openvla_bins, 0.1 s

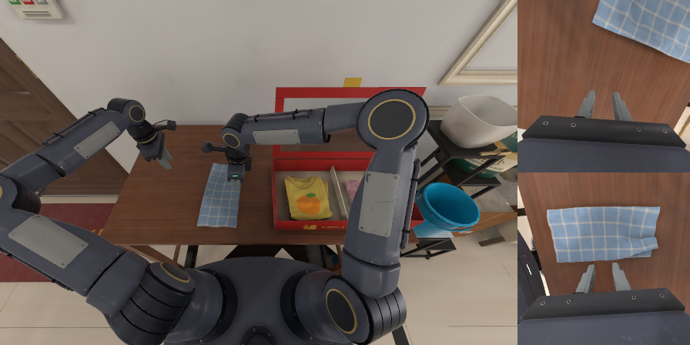R -78 25 664, -12 57 81, 0 -82 58, 32. L -334 -39 714, 13 57 81, 18 79 -59, 32. Base. Head 0 54. Camera 649, 0 -58 -81

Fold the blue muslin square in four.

128 130 130 128 128 128 78 133 131 126 128 129 130 74 128 128 128 128 128
